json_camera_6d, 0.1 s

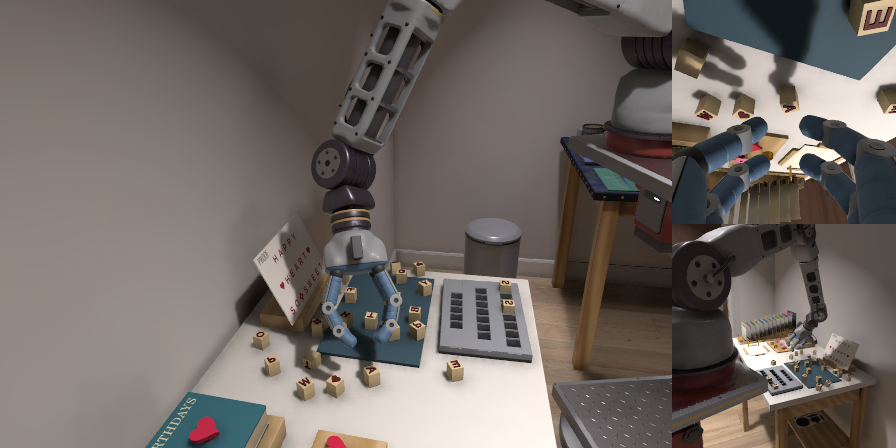R 40 158 669, 11 97 -21, 99 -10 6, 26, tips 18 -21 147, 18 21 146, -18 21 146, -18 -21 146. Base. Camera 491, -6 -91 -40
{"arm": {"position": [0.040, 0.158, 0.669], "rotation": [-0.039, 0.220, 0.975, 0.993, -0.100, 0.063], "gripper": 0.026, "thumb": [0.018, -0.021, 0.147], "index": [0.018, 0.021, 0.146], "middle": [-0.018, 0.021, 0.146], "ring": [-0.018, -0.021, 0.146]}, "base": [0.000, 0.000, 0.000]}

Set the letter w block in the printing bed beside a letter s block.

{"arm": {"position": [0.001, 0.170, 0.656], "rotation": [0.274, 0.234, 0.933, 0.953, 0.068, -0.297], "gripper": 0.026, "thumb": [0.018, -0.021, 0.147], "index": [0.018, 0.021, 0.146], "middle": [-0.018, 0.021, 0.146], "ring": [-0.018, -0.020, 0.146]}, "base": [0.000, 0.000, 0.000]}
